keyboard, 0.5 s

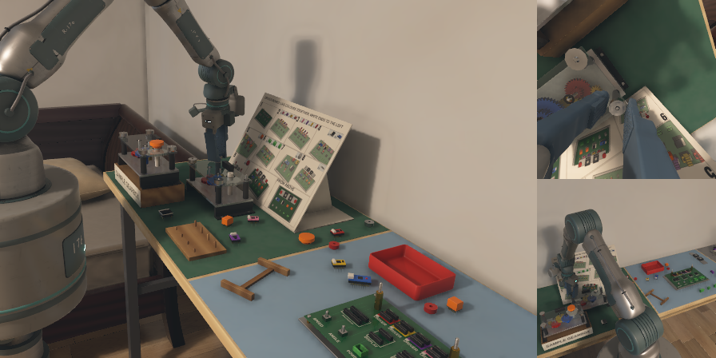R -121 460 1438, 5 99 13, 37 -14 92, 28. Base. Camera 1363, 2 35 94, 100 -5 0

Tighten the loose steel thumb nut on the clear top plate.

> a12 r1 s1 q53 z2
